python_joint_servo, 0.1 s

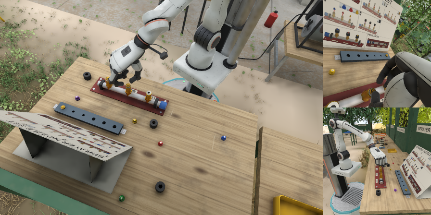R joints 8 -6 120 -29 36 21, 580 -91 103, 0 0 -100, 91 -42 0, 11, tips 24 44 155, 25 90 157, 9 62 105, -14 57 94, -31 55 85. Torso joints 399. Camera 946 340 767, -47 -29 -83, -64 76 9
arm.servo_j([0.141, -0.101, 2.093, -0.499, 0.637, 0.358])
arm.gripper.move(0.011)
arm.move_thumb(0.024, 0.044, 0.155)
arm.move_index(0.025, 0.090, 0.157)
arm.move_middle(0.009, 0.062, 0.105)
arm.move_ring(-0.014, 0.057, 0.094)
arm.move_little(-0.031, 0.055, 0.085)
torso.move(0.399)

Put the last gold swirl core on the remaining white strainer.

arm.servo_j([0.170, -0.031, 2.005, -0.463, 0.649, 0.296])
arm.move_middle(0.009, 0.062, 0.106)
arm.move_ring(-0.014, 0.057, 0.093)
arm.move_little(-0.030, 0.055, 0.085)
